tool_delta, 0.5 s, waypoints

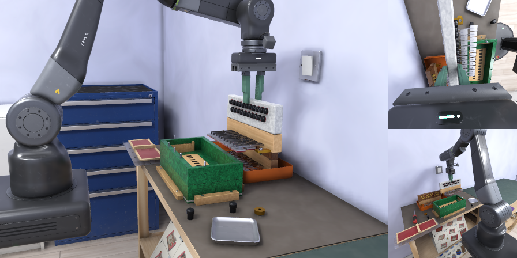R 160 129 912, 1 100 -3, -95 0 -32, 25. Base. Camera 387, 0 23 97, 100 -1 0

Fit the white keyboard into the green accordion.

R401571507499502499476
